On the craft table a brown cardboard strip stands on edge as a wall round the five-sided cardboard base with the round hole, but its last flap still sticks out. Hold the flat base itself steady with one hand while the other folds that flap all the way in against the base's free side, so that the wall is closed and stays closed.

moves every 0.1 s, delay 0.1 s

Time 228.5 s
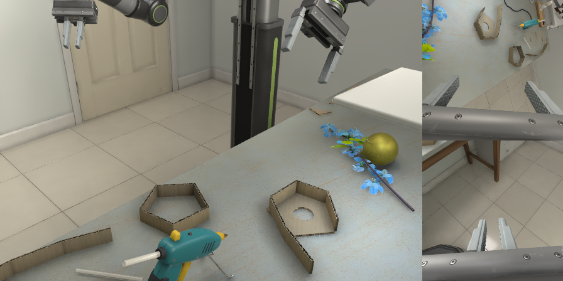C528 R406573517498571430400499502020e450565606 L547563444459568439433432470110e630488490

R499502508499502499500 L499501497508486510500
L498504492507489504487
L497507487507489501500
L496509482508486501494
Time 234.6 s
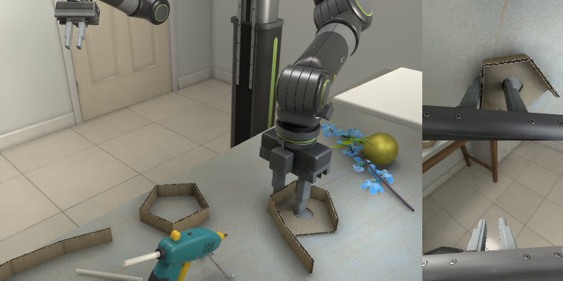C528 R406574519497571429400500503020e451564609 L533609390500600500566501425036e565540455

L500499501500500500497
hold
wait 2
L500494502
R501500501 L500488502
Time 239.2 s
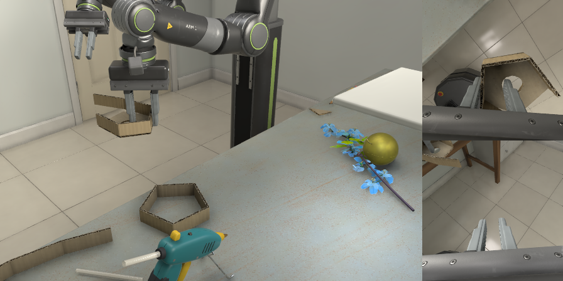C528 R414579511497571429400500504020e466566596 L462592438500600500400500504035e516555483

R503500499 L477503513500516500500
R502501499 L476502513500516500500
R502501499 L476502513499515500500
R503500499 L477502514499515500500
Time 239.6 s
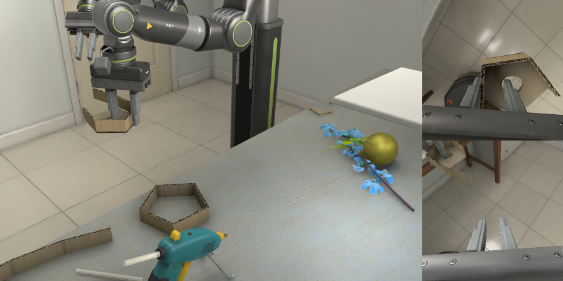C528 R415579510497571429400500504020e468566595 L451593443500600501404500528035e508553487

R503500499 L477502514500515500500
R503500499 L477502514500514501500
R502501499 L478501514500514501500
R502501499 L478502514500514500500
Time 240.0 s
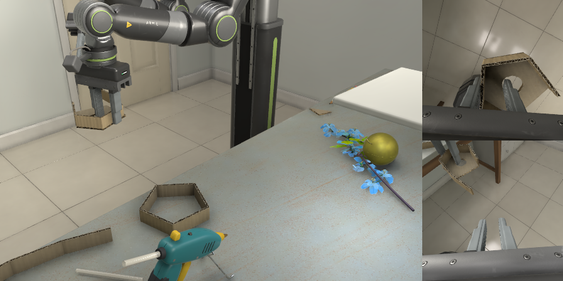C528 R416579509497571429400500504020e469566594 L441595449500600500413500549035e500550490

R502500499 L478501514500514500500
R502500499 L479501514500513500500
R503500499 L479501514500512501500
R503500499 L480501514500512501500
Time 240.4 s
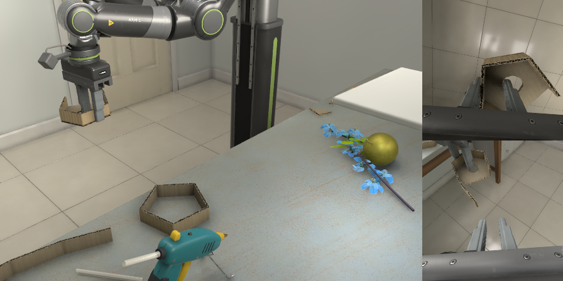C528 R416580509497571429400500504020e470566593 L429596455500600500426500567035e493546493

R503500499 L481500514500512500500
R502500499 L482500513499512500500
R502500499 L482500513500511501500
R502499499 L483499513500510501500
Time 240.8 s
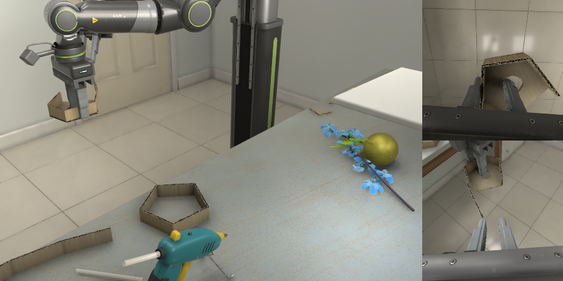C528 R417580508497571429400500504020e471565592 L422596461500600500438500578035e487541494

R502500499 L484499512500509500500
R502500499 L485499512500509500500
R502500499 L486499511500509501500
L487499511500508501500
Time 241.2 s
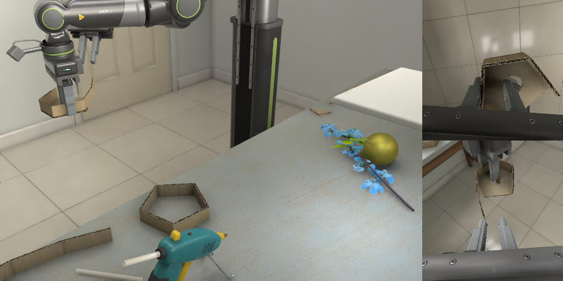C528 R417581508497571429400500504020e472565591 L414597466500600500450500587035e481536495

R502499499 L487499511500507500500
R503500499 L489499510500507500500
L490499509500507500500
L491499508500506501500
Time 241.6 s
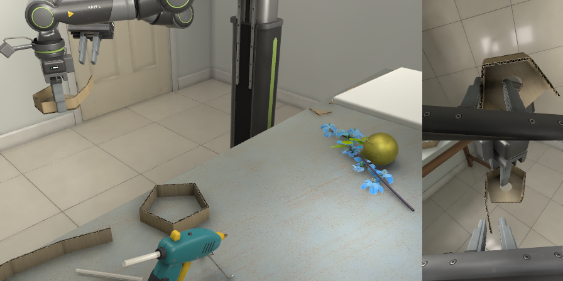C528 R418581507497571429400500504020e473565591 L408597470500600500460500592035e476530495

R502499500 L493498507500504501500
L495498506500504500500
R502499499 L496498505500503500500
L498499504500502500500
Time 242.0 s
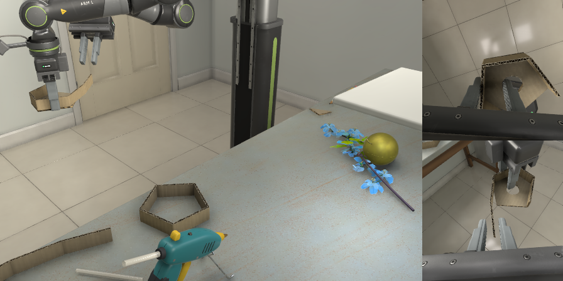C528 R418581507497571429400500504020e473565591 L404597473500600500467500594035e473526495

L500499502
R501500500
L502498500
hold
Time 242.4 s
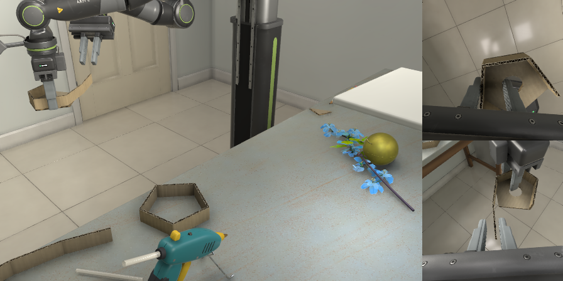C528 R418581507497571429400500504020e473565590 L404597474500600500468500595035e472525495

hold
hold
R502499500 L503499500
R503498500 L504499500
hold
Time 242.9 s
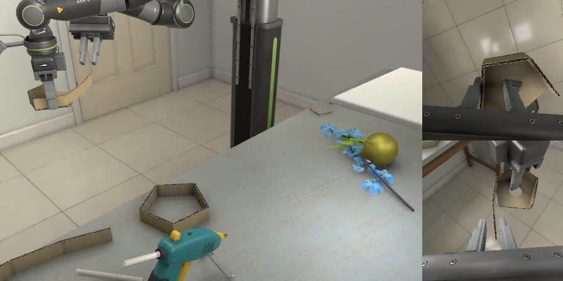C528 R418581507497571429400500504020e474565590 L404597473500600500468500595035e473526495

hold
hold
R500508496
R499516493
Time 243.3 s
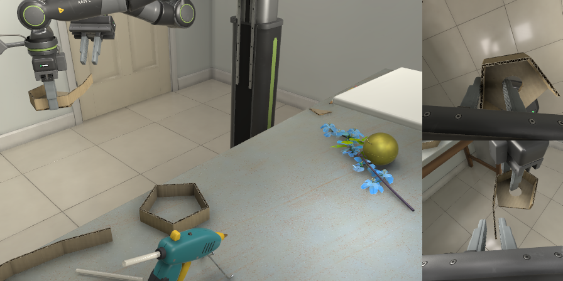C528 R418581507497571429400500504020e474565590 L404597473500600500468500595035e473526495

R499517492
R500515493
R501514494
R502512496
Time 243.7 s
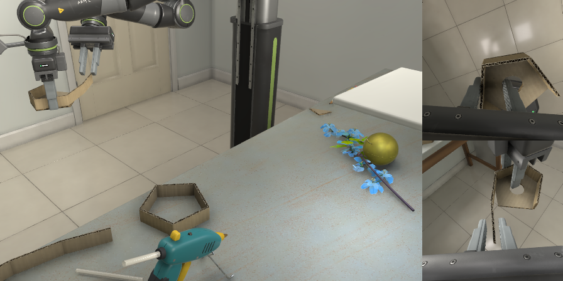C528 R418589503497571429400500504020e474565589 L404597473500600500468500595035e473526495

R501506498
R501502500
hold
R501499500500500500495
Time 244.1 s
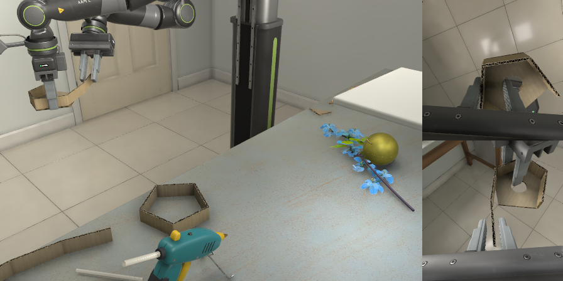C528 R418592502497571429400500504020e474565589 L404597473500600500468500595035e473526495

R501499500
hold
hold
hold
R501499500500500500495
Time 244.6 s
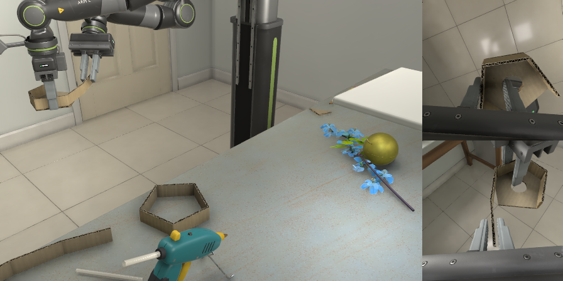C528 R418592502497571429400500504015e474565589 L404597473500600500468500595035e473526495

hold
R502499500500500500497
hold
R501499501500500500497
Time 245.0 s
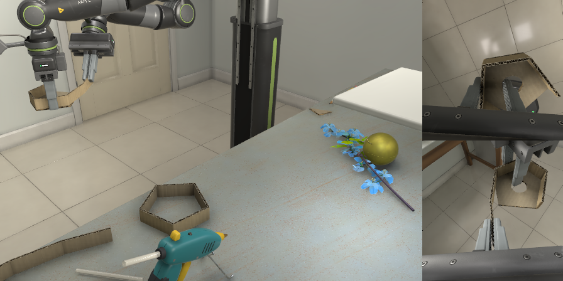C528 R418591502497571429400500504004e474565589 L404597473500600500468500595035e473526495

hold
hold
R501499500500500500505
hold
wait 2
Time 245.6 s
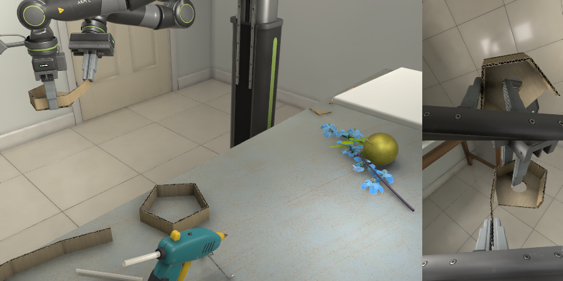C528 R418591502497571429400500504003e474565589 L404597473500600500468500595035e473526495

hold
hold
hold
R499498500
R495496499500499500500
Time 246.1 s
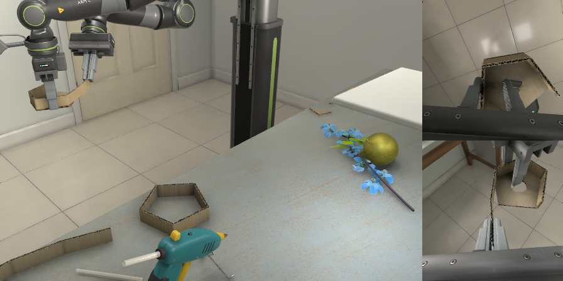C528 R417591502497571429400500504003e473565589 L404597473500600500468500595035e473526495

R489496497500498500500
R484498497500498500500
R483499496500497500500
R485499495500497501500
